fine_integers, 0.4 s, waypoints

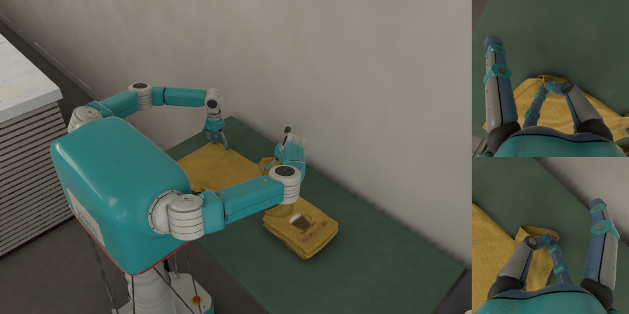R 647 -80 844, 28 51 -81, 6 -85 -52, 0, tips 0 -5 124, 75 0 122, 0 3 127, -75 0 121. L 543 203 829, 0 0 -100, 100 -2 0, 0, tips 0 -2 120, 85 0 117, 0 -9 124, -75 0 122. Base. Camera -302 -843 1929, 51 55 -67, 73 -68 -1
64721,-7951,84400,-25648,283,-3927,0,0,-531,12395,7526,0,12171,0,289,12660,-7546,0,12143,54283,20256,82922,22413,21961,-11,0,0,-206,12003,8522,0,11738,0,-861,12427,-7528,0,12201,0,0,0

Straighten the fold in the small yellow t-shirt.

64735,-7980,84401,-25648,283,-3925,0,0,2182,10273,7590,0,12150,0,-3889,8992,-7593,0,12184,53637,20475,86848,22423,21965,-35,0,0,-2112,10499,8601,0,11709,0,2754,9254,-7521,0,12206,19,-1,4
